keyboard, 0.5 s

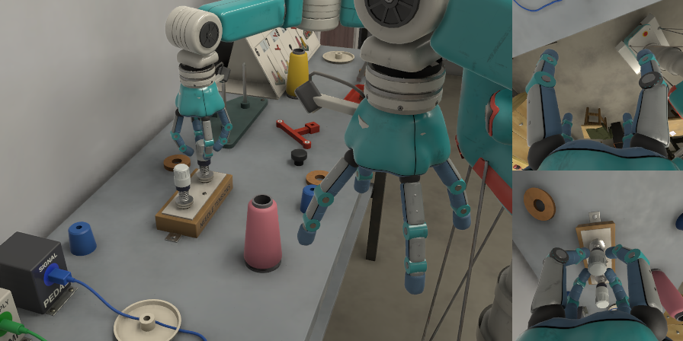R -102 494 884, 1 100 1, 32 0 -95, 34, tips 0 -24 123, 24 0 124, 0 24 123, -24 0 123. L 113 315 413, 0 100 0, -13 0 99, 126, tips 0 73 123, 73 0 123, 0 -73 123, -73 0 123. Base. Camera 599, -1 52 85, 100 1 0

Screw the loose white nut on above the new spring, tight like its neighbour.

R> q60
